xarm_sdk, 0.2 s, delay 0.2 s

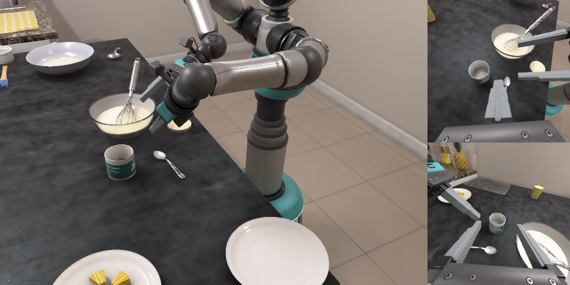R 497 193 1005, 86 27 -44, 31 -95 3, 80. L 523 272 986, 20 -62 -75, -87 -46 15, 0. Camera 738 1019 1467, -37 -74 -56, -90 44 1
right.set_servo_cartesian([496.9, 192.9, 1005.4, 176.5, -63.9, 21.5])
right.set_gripper_position(850)
left.set_servo_cartesian([523.3, 272.1, 986.1, 168.9, -39.8, -54.9])
left.set_gripper_position(0)

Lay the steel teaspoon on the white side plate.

left.set_servo_cartesian([484.8, 288.1, 927.2, 174.7, -59.4, -69.5])
left.set_gripper_position(319)
